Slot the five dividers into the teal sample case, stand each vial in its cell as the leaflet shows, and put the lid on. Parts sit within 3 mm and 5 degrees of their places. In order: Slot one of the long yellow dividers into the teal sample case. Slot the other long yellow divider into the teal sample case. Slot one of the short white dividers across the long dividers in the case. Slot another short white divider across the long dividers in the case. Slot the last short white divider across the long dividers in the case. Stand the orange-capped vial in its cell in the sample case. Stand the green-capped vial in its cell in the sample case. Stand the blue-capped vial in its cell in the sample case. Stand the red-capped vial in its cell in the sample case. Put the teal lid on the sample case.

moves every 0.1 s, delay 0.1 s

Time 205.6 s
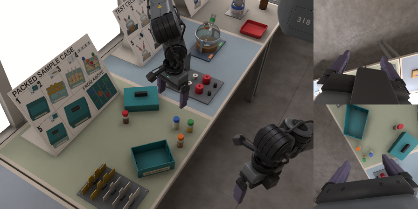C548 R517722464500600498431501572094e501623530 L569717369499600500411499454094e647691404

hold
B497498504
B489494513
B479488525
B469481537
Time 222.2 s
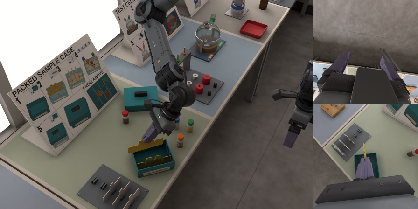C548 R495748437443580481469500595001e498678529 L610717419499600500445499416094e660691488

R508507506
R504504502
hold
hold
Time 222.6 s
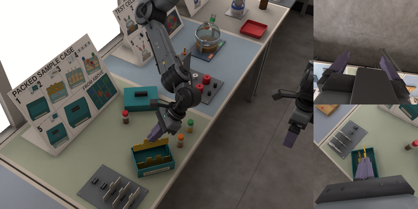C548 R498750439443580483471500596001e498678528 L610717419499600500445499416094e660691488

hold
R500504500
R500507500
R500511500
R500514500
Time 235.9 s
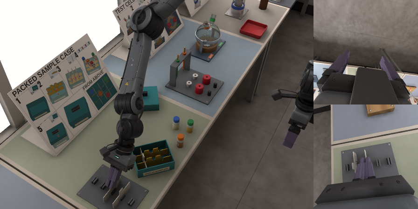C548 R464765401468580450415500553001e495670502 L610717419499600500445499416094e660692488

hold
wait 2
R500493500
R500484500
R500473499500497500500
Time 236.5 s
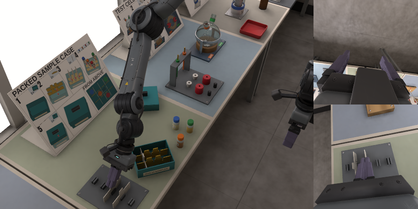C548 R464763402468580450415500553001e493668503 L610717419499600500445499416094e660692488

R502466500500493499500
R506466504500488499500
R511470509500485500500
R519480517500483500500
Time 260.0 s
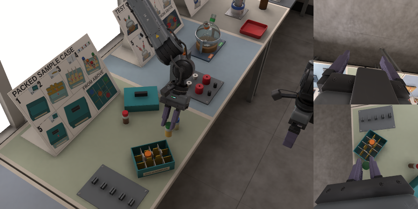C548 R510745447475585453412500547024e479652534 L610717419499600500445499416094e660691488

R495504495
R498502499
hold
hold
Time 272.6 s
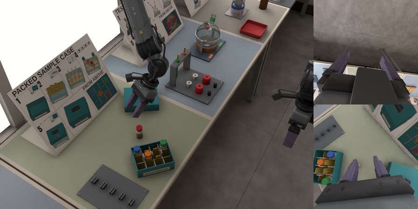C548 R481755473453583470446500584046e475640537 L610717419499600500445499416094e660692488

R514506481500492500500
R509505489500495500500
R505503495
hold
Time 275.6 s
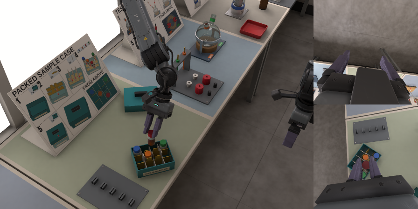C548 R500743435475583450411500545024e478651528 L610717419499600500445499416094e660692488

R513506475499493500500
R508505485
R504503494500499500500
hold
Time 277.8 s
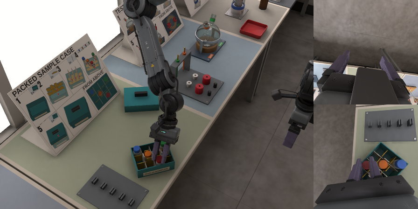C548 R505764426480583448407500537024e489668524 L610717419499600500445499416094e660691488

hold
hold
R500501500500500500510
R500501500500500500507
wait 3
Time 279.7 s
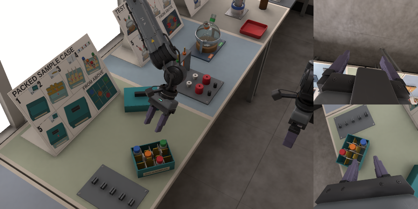C548 R498752461460584463433501574046e478649538 L610717419499600500445499416094e660691488

R490501548500517500500e496486513
R491501549500517500500e496485510
R491500548501518500500
R491500548501518500500
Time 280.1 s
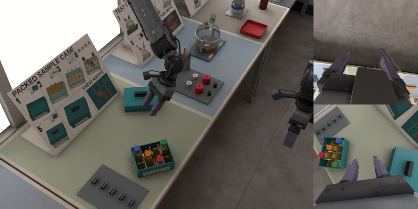C548 R494752482452584476455500590046e476642543 L610717419499600500445499416094e660692488

R492500549500518500500
R492502548500517500500
R492505546501517500500
R493509541501515500500
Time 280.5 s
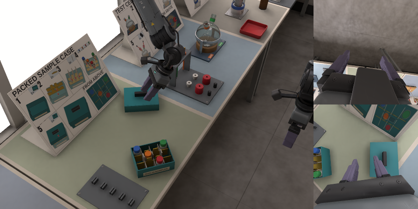C548 R490753503447584489481500598046e476637547 L610717419499600500445499416094e660692488

R495512533500511500500
R497511522500506500500
R498507511
R499504504500501500500
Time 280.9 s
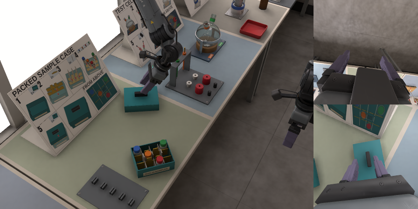C548 R489757513447584495491500600046e477638550 L610717419499600500445499416094e660692488

hold
hold
R500500500
hold
R499503501
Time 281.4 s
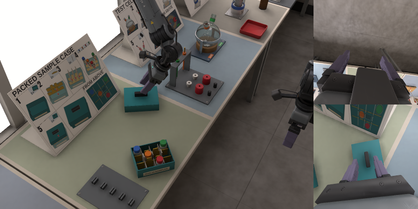C548 R489758514446584495492500600046e477638550 L610717419499600500445499416094e660692488

R496508501
R494513501
R493516501
R495515501500500500462
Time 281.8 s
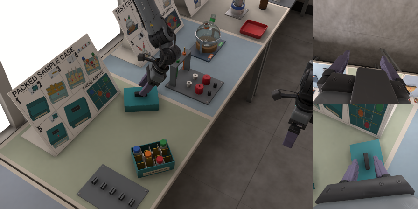C548 R486763514446584496492500600046e478642551 L610717419499600500445499416094e660692488

R496511500
R498507499
R499503500
hold
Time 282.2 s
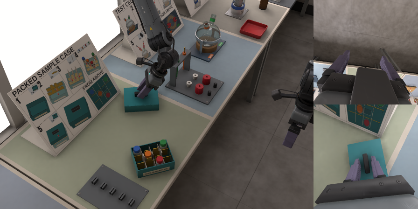C548 R485766514446584496492500600019e479645552 L610717419499600500445499416094e660692488

hold
hold
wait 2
R500492500
R500482500
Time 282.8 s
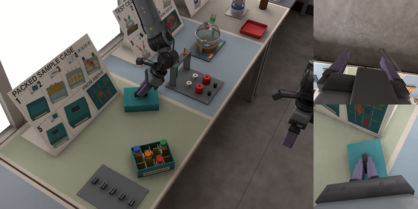C548 R485765514446584495492500600013e479643552 L610717419499600500445499416094e660692488

R499472500e486470484
R500464498e481460465
R503461488501498500500e482460452
R505465476501497500500e490473454
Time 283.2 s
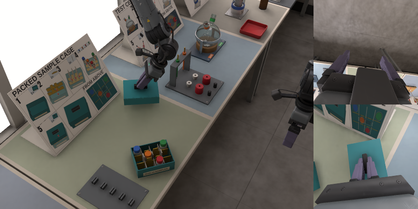C548 R486750512447584495491500600013e472628538 L610717419499600500445499416094e660691488

R507477464500496500500
R509490456500496501500
R511498454500496501500
R512500451500496500500
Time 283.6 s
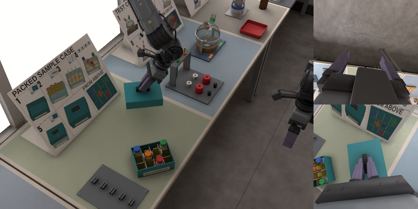C548 R490744495447584492485500599013e475639542 L610717419499600500445499416094e660691488

R510499449500495500500
R511499450500495500500
R511499451500495501500e538561493
R512500452500496501500e539554490
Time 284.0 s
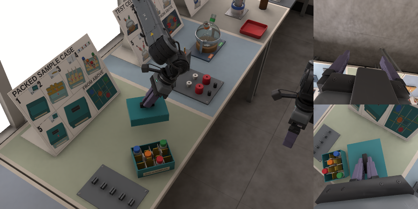C548 R494744472448584488478500597013e490667545 L610717419499600500445499416094e660691488

R511501457500496500500e531537486
R509501462500496500500e517521480
R505502470e504509479
R504504479e498502482
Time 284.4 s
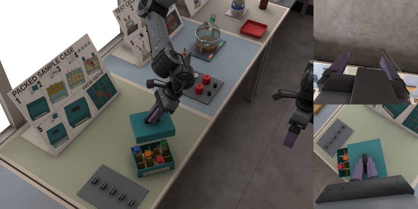C548 R498745455448584486473499596013e500679537 L610717419499600500445499416094e660691488

R503504489500499500500e496499489
R501502495e496499495
Re498499498
hold
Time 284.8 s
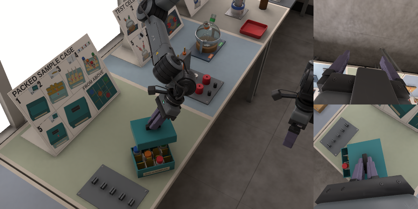C548 R499746452448584485472499596013e499679533 L610717419499600500445499416094e660691488

hold
hold
R500500493
R500500483
R499499469
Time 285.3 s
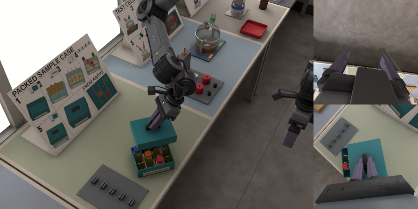C548 R499746450448584485472499596013e500680530 L610717419499600500445499416094e660691488

R499501461
R500507467499500500500
R499512480
R498513492
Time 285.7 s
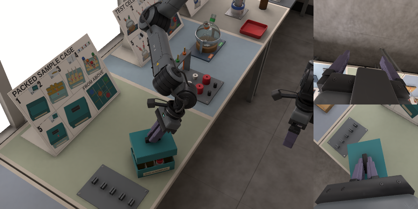C548 R498748436448584485472500596013e499679518 L610717418499600500445499416094e660691488

R500512498
R501511500
R500510501
R500510500
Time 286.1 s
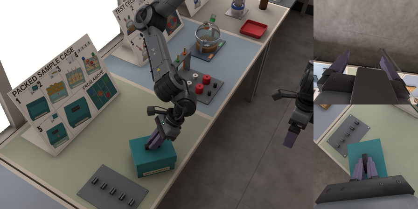C548 R498754435448584485472500596013e497676515 L610717419499600500445499416094e660691488

R500509500
R500508500
R499507501
R500504500
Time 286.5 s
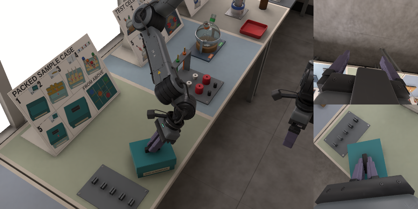C548 R498758435448584485472500596014e496675514 L610717419499600500445499416094e660691488

hold
hold
R500500500
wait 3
R500500500500500500517
hold
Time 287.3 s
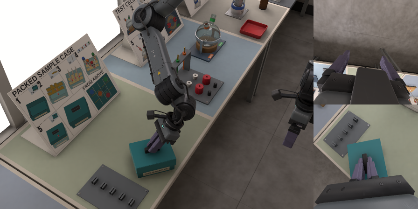C548 R498758435448584485472500596013e496675514 L610717419499600500445499416094e660691488

hold
hold
hold
hold
R502498500500500500540
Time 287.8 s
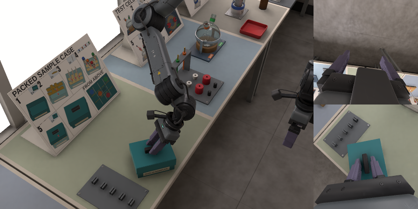C548 R498758435448584485472500596030e496675514 L610717419499600500445499416094e660691488

R505491501500500500540
R509483504500500500540
R513474508501500500535
R516469513
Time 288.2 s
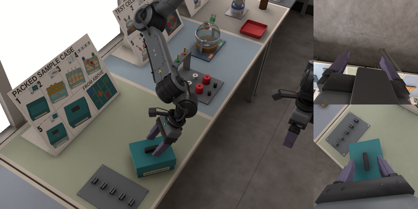C548 R501752436448584485472500596080e501680518 L610717419499600500445499416094e660691488

R518468518500500500500e546535533
R518468522e552532537
R517470525
R515474522e539515527
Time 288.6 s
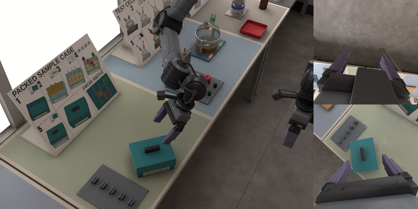C548 R508738444449585485472500596094e522693533 L610717419499600500445499416094e660691488

R511482515e522507519
R506489509e511503510
hold
R501499501
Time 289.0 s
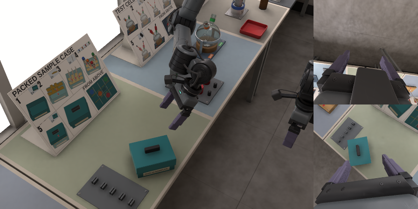C548 R512731450448584485472500596094e529695538 L610717419499600500445499416094e660691488

hold
hold
hold
hold
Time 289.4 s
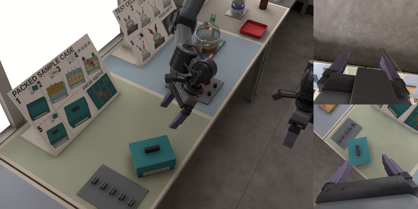C548 R513731450448584485472500596094e529695538 L610717419499600500445499416094e660691488

hold
hold
hold
hold
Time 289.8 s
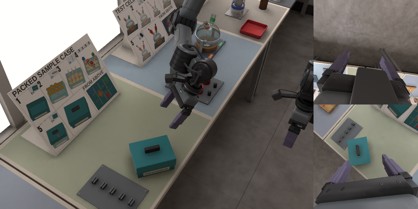C548 R513731450448584485472500596094e529695538 L610717419499600500445499416094e660691488

done
